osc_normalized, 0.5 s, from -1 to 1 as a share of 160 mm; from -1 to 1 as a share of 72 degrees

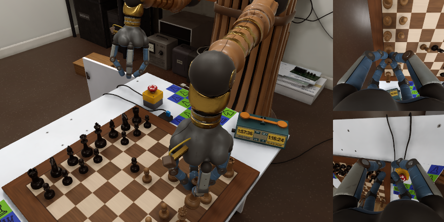R 560 -169 143, 25 6 -97, -69 71 -13, 31, tips 0 -26 179, 25 0 179, 0 25 179, -25 0 179. L 825 345 141, 8 1 -100, 70 -71 5, 11, tips 0 15 179, 16 0 179, 0 -16 180, -16 0 179. Camera 1173 556 653, -61 -52 -60, -65 76 0

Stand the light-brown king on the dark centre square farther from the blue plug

[0.000, 0.000, 0.000, 0.000, 0.000, 0.000, 0.68, 0.000, 0.000, 0.000, 0.000, 0.000, 0.000, 0.000, 0.000, 0.000, 0.000, 0.000, 0.000, 0.147, -0.540, 0.148, -0.007, -0.029, 0.000, 1.00, 0.000, 0.000, 0.000, 0.000, 0.000, 0.000, 0.000, 0.000, 0.000, 0.000, 0.000, 0.000]
